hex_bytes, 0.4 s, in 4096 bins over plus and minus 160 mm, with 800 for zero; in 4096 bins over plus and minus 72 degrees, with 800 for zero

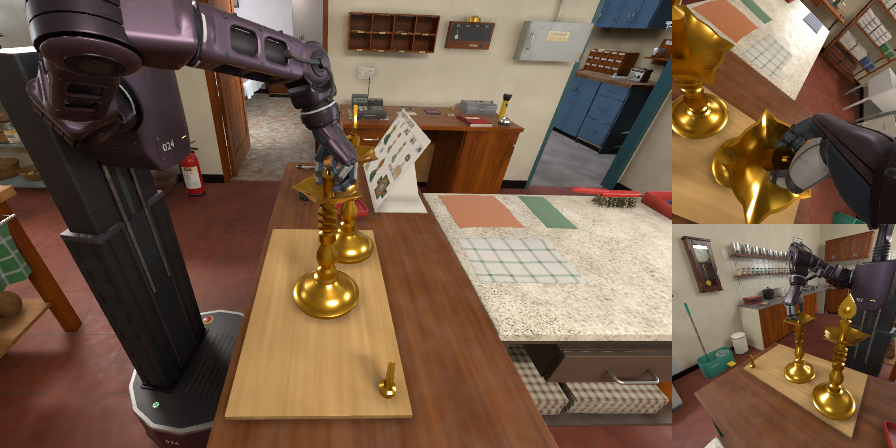R -5 261 540, -30 95 4, 95 30 -9, 22, tips 10 22 104, 20 57 105, 5 56 104, -9 36 47, -18 36 43. Base. Camera 1395, 2 55 84, 100 -3 0

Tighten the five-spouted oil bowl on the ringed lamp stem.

7F87F27FE8008438B7F698127FE8017FF7F17F580082F81A800800800800800800800800800
